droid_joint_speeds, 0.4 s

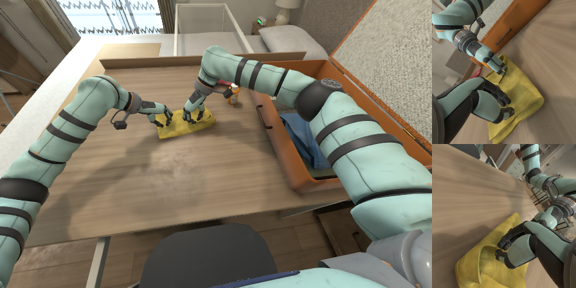R joints 90 33 -70 67 137 -86 -40, 551 -6 22, 6 -8 -100, -37 92 -9, 7, tips 14 33 101, 18 50 103, 4 55 104. L joints 55 43 -29 96 103 -86 0, 549 115 17, 3 -8 -100, -35 93 -8, 9, tips 13 -30 104, 17 -49 105, 4 -54 105. Torso joints 191. Base. Head -9 46. Camera 170 -12 429, 54 -10 -84, -15 -99 3

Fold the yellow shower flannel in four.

[-0.03, -0.02, 0.03, -0.10, 0.10, -0.08, -0.06, 0.99, -0.001, 0.011, -0.002, 0.000, -0.010, -0.003, 0.000, -0.009, 0.001, 0.00, 0.00, 0.00, 0.00, 0.00, 0.00, 0.00, 0.84, 0.000, 0.000, 0.000, 0.000, 0.000, 0.000, 0.000, 0.000, 0.000, 0.000, 0.000, 0.000, 0.000, 0.00, 0.00]
